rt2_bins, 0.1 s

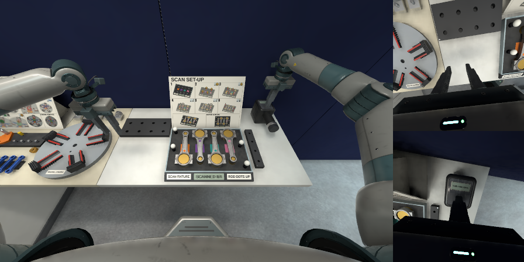R 745 -415 109, -1 0 -100, 2 -100 0, 0. L 504 373 153, 0 0 -100, 0 -100 0, 46. Base. Head 0 50. Camera 132 1 602, 64 0 -77, 0 -100 0

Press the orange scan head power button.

0 128 128 131 128 128 128 255 128 128 128 128 128 128 163 128 128 128 128 128
